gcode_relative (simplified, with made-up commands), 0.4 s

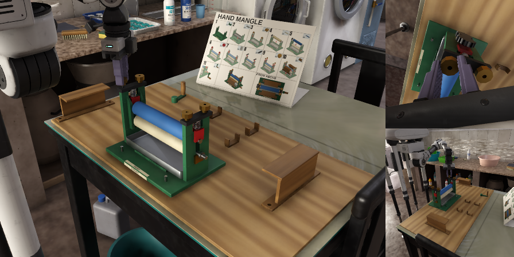R 519 109 225, 0 0 -100, 83 57 0, 24. Base. Camera 5 -724 609, 59 64 -49, 73 -68 0

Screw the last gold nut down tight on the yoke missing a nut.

G91 G1 X-0.1 Y0.3 Z-6.2 A0.0 B0.0 C0.0 S0.0
